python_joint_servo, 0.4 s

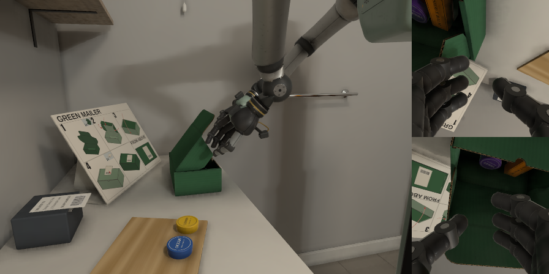R joints 47 60 -92 111 5 -26 -37, 557 -167 192, 69 42 -59, -63 75 -20, 25, tips 0 -23 145, 23 20 147, 0 20 146, -23 21 146. L joints 81 20 -126 108 -45 -63 103, 536 80 166, 69 0 -72, -30 91 -29, 25, tips 0 22 145, 23 -20 146, 0 -20 147, -23 -21 147. Torso joints 928. Base. Camera 416 783 355, 21 -95 -22, -98 -21 -2
right.servo_j([0.818, 1.050, -1.610, 1.944, 0.093, -0.459, -0.651])
right.gripper.move(0.025)
right.move_thumb(0.000, -0.023, 0.145)
right.move_index(0.023, 0.020, 0.147)
right.move_middle(0.000, 0.020, 0.146)
right.move_ring(-0.023, 0.021, 0.146)
left.servo_j([1.407, 0.348, -2.193, 1.881, -0.790, -1.102, 1.789])
left.gripper.move(0.025)
left.move_thumb(0.000, 0.022, 0.145)
left.move_index(0.023, -0.020, 0.146)
left.move_middle(0.000, -0.020, 0.147)
left.move_ring(-0.023, -0.021, 0.147)
torso.move(0.928)
base.move(0.000, 0.000, 0.000)

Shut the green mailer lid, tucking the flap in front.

right.servo_j([1.126, 0.955, -1.591, 2.078, -0.577, -0.611, -0.641])
left.servo_j([1.467, 0.459, -2.142, 1.527, -0.613, -0.440, 1.404])
left.move_index(0.023, -0.020, 0.147)
torso.move(0.927)
